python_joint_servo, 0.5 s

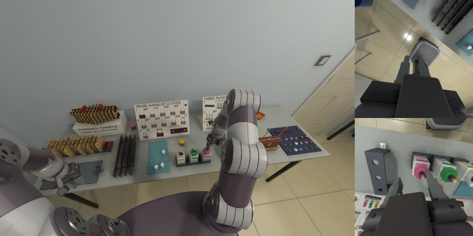R joints 25 31 28 99 1 21 142, 397 -346 188, 1 0 -100, -21 98 0, 60. L joints 36 -1 36 110 0 35 -18, 305 363 300, 0 -1 -100, 31 -95 0, 22. Torso joints 817. Base. Camera 20 -18 914, 67 -17 -72, -24 -97 0
right.servo_j([0.441, 0.543, 0.480, 1.734, 0.011, 0.374, 2.480])
right.gripper.move(0.060)
left.servo_j([0.621, -0.011, 0.631, 1.922, 0.005, 0.603, -0.313])
left.gripper.move(0.022)
torso.move(0.817)
base.move(0.000, 0.000, 0.000)

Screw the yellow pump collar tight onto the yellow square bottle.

right.servo_j([0.731, 0.668, 0.444, 1.585, 0.010, 0.436, 1.306])
